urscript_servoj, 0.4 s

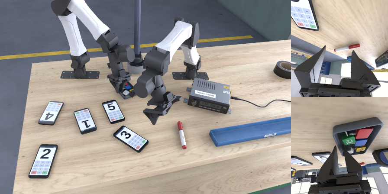R joints 58 -12 140 29 102 26, 209 -92 18, 38 21 -90, -49 87 -1, 18. L joints 35 38 63 75 118 81, 448 76 80, 32 35 -88, -73 68 0, 75. Camera 1097 -57 765, -74 8 -66, 6 100 6
servoj([1.0184, -0.2031, 2.4418, 0.5027, 1.7879, 0.4593]) # right
rq_move(194) # right
servoj([0.6169, 0.6697, 1.0927, 1.3098, 2.0625, 1.4165]) # left
rq_move(0) # left

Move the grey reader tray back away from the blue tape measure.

servoj([1.0184, -0.2026, 2.4431, 0.4999, 1.7880, 0.4593]) # right
rq_move(255) # right
